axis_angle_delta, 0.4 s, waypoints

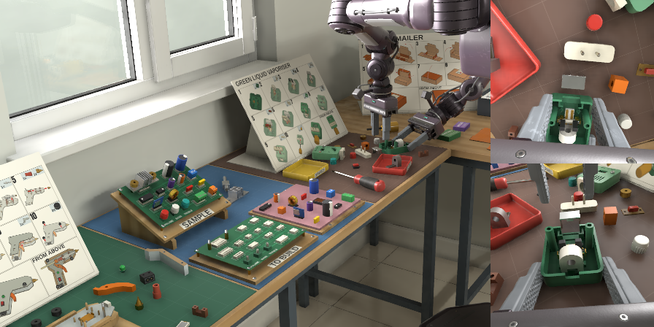R 450 -84 759, 21 87 -45, 97 -23 -1, 65. L 471 2 809, 0 -1 -100, 97 -23 0, 44. Base. Camera -827 1508 1478, 75 -56 -36, -62 -78 -6

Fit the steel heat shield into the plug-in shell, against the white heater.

right position: 0.0 0.0 0.0; rotation: -0.75 -0.50 0.43 0.9; gripper: 5.6
left position: 0.3 1.3 -2.4; rotation: -0.66 -0.03 -0.75 1.2
base: 0.0 0.0 0.0
